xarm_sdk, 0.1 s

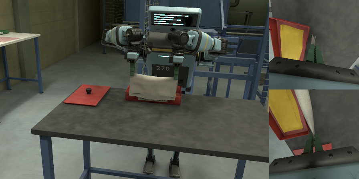R 596 -194 183, 1 -2 -100, 100 0 1, 7. L 592 42 181, 0 0 -100, 100 1 0, 3. Base. Camera 1932 33 578, -93 -15 -34, -17 99 4
right.set_servo_cartesian([596.2, -193.9, 182.9, 179.7, 1.2, 90.2])
right.set_gripper_position(54)
left.set_servo_cartesian([591.8, 42.3, 180.5, -179.9, 0.3, 90.6])
left.set_gripper_position(20)
base.move(0.0, 0.0, 0.0)

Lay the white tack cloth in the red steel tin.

right.set_servo_cartesian([586.3, -193.9, 170.9, 179.7, 1.2, 90.2])
right.set_gripper_position(47)
left.set_servo_cartesian([582.8, 41.3, 169.5, -179.9, 0.3, 90.7])
left.set_gripper_position(0)
